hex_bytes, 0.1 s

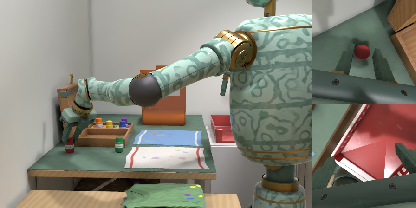R 339 244 1929, -18 97 18, 70 0 71, 110. L -301 345 1460, -39 85 35, 69 2 72, 35. Base. Camera 399, 0 15 99, 100 0 0

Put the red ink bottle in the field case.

8008008008008008000007FD805808800800800FFC800800800
